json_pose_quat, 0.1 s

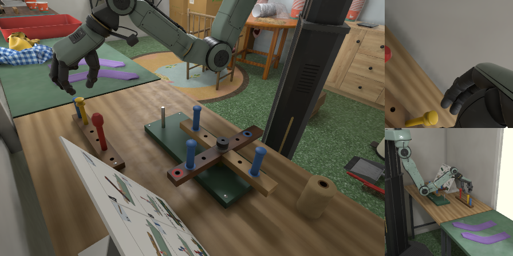R 508 412 155, 28 -13 -95, 50 87 3, 33, tips 19 30 149, 31 82 150, 9 83 150, -13 49 79. Base. Camera 23 869 448, 23 -77 -59, -94 -32 5
{"arm": {"position": [0.508, 0.412, 0.155], "rotation": [0.153, 0.256, 0.954, -0.025], "gripper": 0.033, "thumb": [0.019, 0.030, 0.149], "index": [0.031, 0.082, 0.150], "middle": [0.009, 0.083, 0.150], "ring": [-0.013, 0.049, 0.079]}, "base": [0.000, 0.000, 0.000]}

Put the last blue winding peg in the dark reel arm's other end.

{"arm": {"position": [0.537, 0.404, 0.126], "rotation": [0.165, 0.294, 0.941, -0.026], "thumb": [0.020, 0.031, 0.149], "ring": [-0.013, 0.049, 0.078]}}
